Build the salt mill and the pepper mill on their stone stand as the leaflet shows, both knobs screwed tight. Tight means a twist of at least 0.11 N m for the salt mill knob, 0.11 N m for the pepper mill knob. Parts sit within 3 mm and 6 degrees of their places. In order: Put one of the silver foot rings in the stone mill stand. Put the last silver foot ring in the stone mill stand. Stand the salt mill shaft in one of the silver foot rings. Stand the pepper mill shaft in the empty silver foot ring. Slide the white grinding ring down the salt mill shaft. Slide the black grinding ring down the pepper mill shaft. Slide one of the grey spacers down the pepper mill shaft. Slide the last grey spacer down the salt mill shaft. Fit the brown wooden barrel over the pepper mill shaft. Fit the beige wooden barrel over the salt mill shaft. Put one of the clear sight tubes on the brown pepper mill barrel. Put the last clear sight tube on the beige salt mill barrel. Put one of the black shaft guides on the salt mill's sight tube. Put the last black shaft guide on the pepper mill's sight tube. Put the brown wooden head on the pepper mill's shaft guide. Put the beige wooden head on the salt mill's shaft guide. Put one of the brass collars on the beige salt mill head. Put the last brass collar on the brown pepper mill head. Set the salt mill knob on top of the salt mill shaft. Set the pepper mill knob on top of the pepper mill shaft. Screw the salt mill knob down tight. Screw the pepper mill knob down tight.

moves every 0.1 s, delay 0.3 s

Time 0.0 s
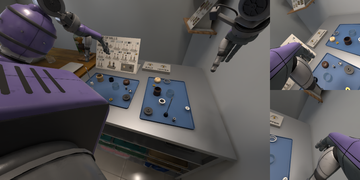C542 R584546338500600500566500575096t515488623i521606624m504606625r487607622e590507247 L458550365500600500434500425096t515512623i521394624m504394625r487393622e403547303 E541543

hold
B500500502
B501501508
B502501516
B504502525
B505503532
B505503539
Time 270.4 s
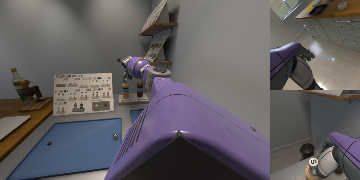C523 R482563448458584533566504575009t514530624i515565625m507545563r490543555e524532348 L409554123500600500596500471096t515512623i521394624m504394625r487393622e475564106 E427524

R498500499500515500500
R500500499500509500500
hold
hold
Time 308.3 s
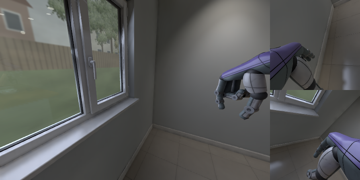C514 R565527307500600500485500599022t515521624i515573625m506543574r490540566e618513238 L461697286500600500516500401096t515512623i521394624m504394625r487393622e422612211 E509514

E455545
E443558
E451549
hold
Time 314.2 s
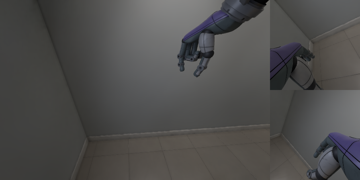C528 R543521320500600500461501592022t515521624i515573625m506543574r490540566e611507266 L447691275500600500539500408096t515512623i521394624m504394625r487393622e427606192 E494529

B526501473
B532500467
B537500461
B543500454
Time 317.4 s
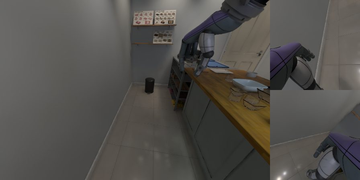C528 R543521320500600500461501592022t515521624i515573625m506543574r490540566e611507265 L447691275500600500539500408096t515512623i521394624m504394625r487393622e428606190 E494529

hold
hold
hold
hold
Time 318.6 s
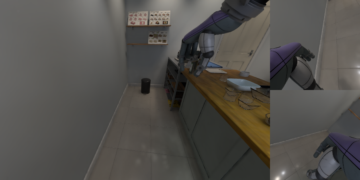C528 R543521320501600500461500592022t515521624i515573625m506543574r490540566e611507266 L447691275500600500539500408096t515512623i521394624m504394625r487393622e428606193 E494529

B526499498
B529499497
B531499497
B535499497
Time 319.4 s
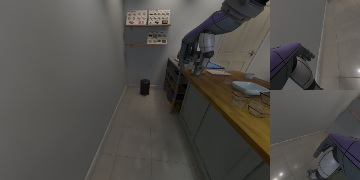C528 R543521320501600500461500592022t515521624i515573625m506543574r490540566e611507266 L447691275500600500539500408096t515512623i521394624m504394625r487393622e427606193 E494529

B550498495
B553498495
B556498495
B559498495
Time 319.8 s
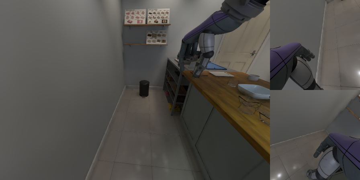C528 R543521320501600500461500592022t515521624i515573625m506543574r490540566e611507266 L447691275500600500539500408096t515512623i521394624m504394625r487393622e428606193 E494529

B561498495
B563498494
B565497494
B567497494
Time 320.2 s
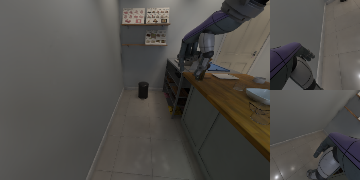C528 R543521320501600500461500592022t515521624i515573625m506543574r490540566e611507263 L447691275500600500539500408096t515512623i521394624m504394625r487393622e428606189 E494529

B569497494
B569498494
B571497493
B572497493
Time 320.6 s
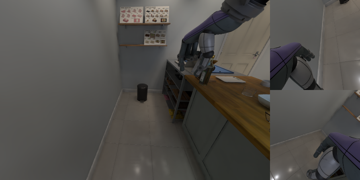C528 R543521320500600500461500592022t515521624i515573625m506543574r490540566e611507262 L447691275500600500539500408096t515512623i521394624m504394625r487393622e428606189 E494529

B574497493
B574497494
B576497493
B576497493
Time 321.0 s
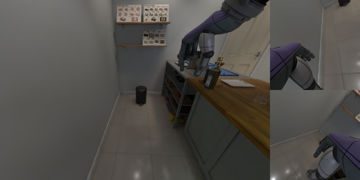C528 R543521320501600500461500592022t515521624i515573625m506543574r490540566e611507266 L447691275500600500539500408096t515512623i521394624m504394625r487393622e427606192 E494529

B577497493
B576497493
B577497493
B578497493
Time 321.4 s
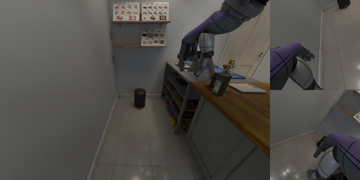C528 R543521320501600500461500592022t515521624i515573625m506543574r490540566e611507266 L447691275500600500539500408096t515512623i521394624m504394625r487393622e428606192 E494529

B577497493
B575497493
B575497493
B574497493
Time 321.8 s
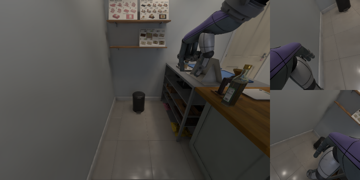C528 R543521320501600500461501592022t515521624i515573625m506543574r490540566e611507265 L447691275500600500539500408096t515512623i521394624m504394625r487393622e428606192 E494529

B576497493
B575497493
B573497494
B570498494
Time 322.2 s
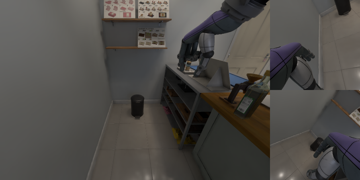C528 R543521320501600500461500592022t515521624i515573625m506543574r490540566e611507262 L447691275500600500539500408096t515512623i521394624m504394625r487393622e428606189 E494529

B571498494
B568497494
B566497494
B564497494
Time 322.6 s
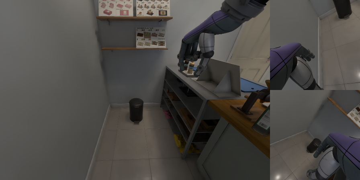C528 R543521320500600500461500592022t515521624i515573625m506543574r490540566e611507263 L447691275500600500539500408096t515512623i521394624m504394625r487393622e428606189 E494529

B562498494
B559498494
B558498495
B555498495
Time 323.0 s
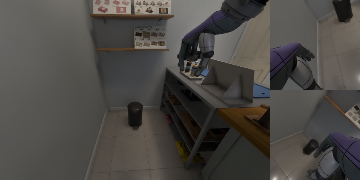C528 R543521320501600500461500592022t515521624i515573625m506543574r490540566e611507266 L447691275500600500539500408096t515512623i521394624m504394625r487393622e427606192 E494529

B553498495
B550498495
B548498496
B544498496
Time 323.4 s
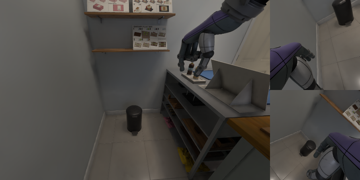C528 R543521320501600500461500592022t515521624i515573625m506543574r490540566e611507266 L447691275500600500539500408096t515512623i521394624m504394625r487393622e428606192 E494529

B542498496
B540499496
B535499497
B532499497
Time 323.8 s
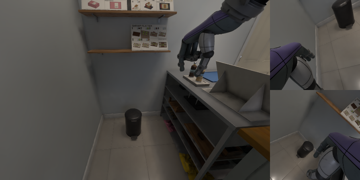C528 R543521320501600500461500592022t515521624i515573625m506543574r490540566e611507266 L447691275500600500539500408096t515512623i521394624m504394625r487393622e428606193 E494529

B529499498
B525499498
B522499498
B519499498
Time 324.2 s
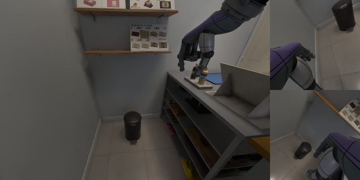C528 R543521320501600500461501592022t515521624i515573625m506543574r490540566e611507264 L447691275500600500539500408096t515512623i521394624m504394625r487393622e428606191 E494529

B515500499
B511500499
B508500499
B505500499
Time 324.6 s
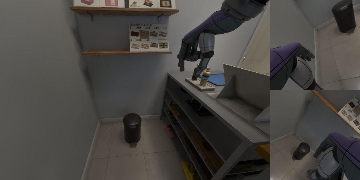C528 R543521320501600500461501592022t515521624i515573625m506543574r490540566e611507265 L447691275500600500539500408096t515512623i521394624m504394625r487393622e427606192 E494529

B503500499
B506499498
B514499495
B523499491
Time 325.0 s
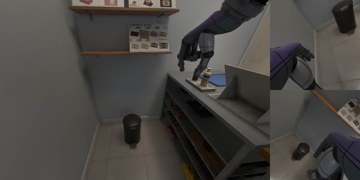C528 R543521320501600500461501592022t515521624i515573625m506543574r490540566e611507266 L447691275500600500539500408096t515512623i521394624m504394625r487393622e428606192 E494529

B532498487
B539497484
B545496482
B551496480
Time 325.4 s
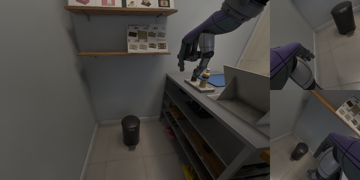C528 R543521320501600500461500592022t515521624i515573625m506543574r490540566e611507266 L447691275500600500539500408096t515512623i521394624m504394625r487393622e428606193 E494529

B556496477
B563495474
B565495474
B567495473
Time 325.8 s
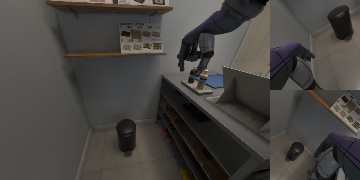C528 R543521320500600500461500592022t515521624i515573625m506543574r490540566e611507266 L447691275500600500539500408096t515512623i521394624m504394625r487393622e428606193 E494528

B568495472
B572494471
B572494471
B571494472
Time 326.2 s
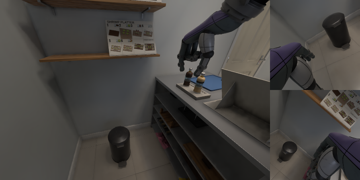C528 R543521320501600500461500592022t515521624i515573625m506543574r490540566e611507263 L447691275500600500539500408096t515512623i521394624m504394625r487393622e428606188 E494529

B568494472
B566494473
B562495475
B557496477
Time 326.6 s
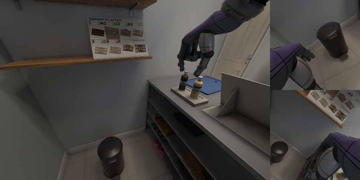C528 R543521320500600500461500592022t515521624i515573625m506543574r490540566e611507266 L447691275500600500539500408096t515512623i521394624m504394625r487393622e428606193 E494529

B551496479
B545497482
B539498484
B533498486
